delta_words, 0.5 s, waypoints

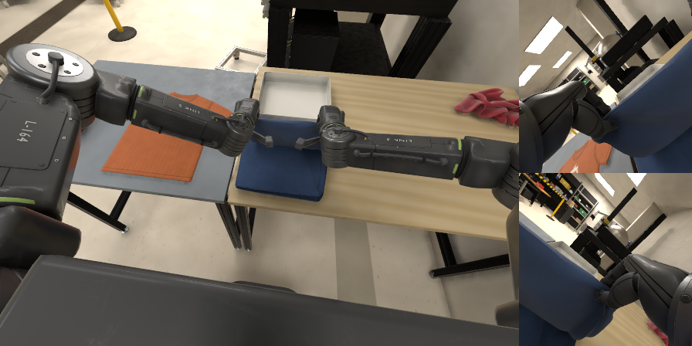R 180 470 462, 7 87 49, 13 -50 86, 1, tips 12 28 104, 18 42 105, 3 42 107, -11 39 103, -23 40 92. L -14 471 488, 9 87 49, -16 50 -85, 3, tips 14 -25 104, 18 -40 105, 3 -40 107, -10 -39 103, -23 -72 92. Base. Head 8 58. Camera 652, 0 85 53, 100 0 0

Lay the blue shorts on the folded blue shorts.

R left 20 down 79 near 108 tipright 1 close 1t506537480i496478488m502486492r500500500l500500500 L left 21 down 78 near 108 tipaway 0 close 3t503466483i497520489m501511493r500501500 B500500500 E501500
